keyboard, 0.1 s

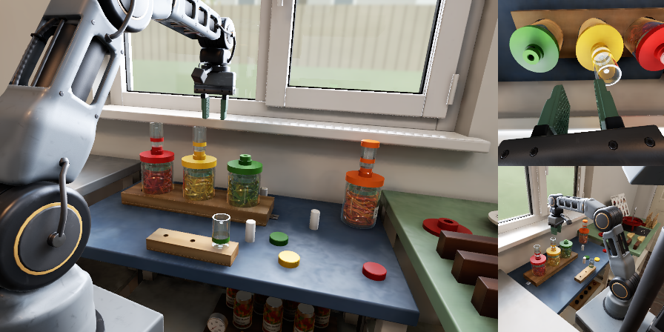R -83 82 777, 0 100 3, -100 0 7, 34. Base. Camera 338, 1 27 96, 100 -5 0

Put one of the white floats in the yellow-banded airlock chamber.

> d17 f8 i1 q4
